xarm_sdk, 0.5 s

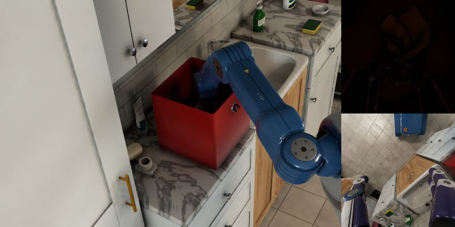R 545 -226 382, 0 0 -100, 0 100 0, 126, tips 0 -75 146, 12 74 147, -12 74 147. L 630 323 23, 0 3 -100, 8 -100 -3, 0, tips 0 4 144, 12 -16 143, -12 -8 148. Camera -574 575 1126, 77 -8 -63, -18 -98 -10
right.set_servo_cartesian([545.4, -225.8, 382.2, 180.0, -0.1, 180.0])
right.set_gripper_position(850)
right.move_thumb(0.0, -74.9, 145.6)
right.move_index(11.5, 73.6, 146.7)
right.move_middle(-11.5, 73.6, 146.7)
left.set_servo_cartesian([630.0, 323.0, 23.0, -178.1, -0.2, 4.8])
left.set_gripper_position(0)
left.move_thumb(0.0, 4.0, 143.9)
left.move_index(11.5, -15.9, 143.4)
left.move_middle(-11.5, -7.6, 148.1)

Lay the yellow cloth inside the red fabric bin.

right.set_servo_cartesian([547.0, -224.9, 381.9, 180.0, -0.1, 180.0])
left.set_servo_cartesian([631.1, 324.1, 17.8, -179.1, -0.1, 4.8])
left.set_gripper_position(406)
left.move_thumb(0.0, 42.8, 144.8)
left.move_index(11.5, -31.6, 146.5)
left.move_middle(-11.5, -37.4, 145.1)
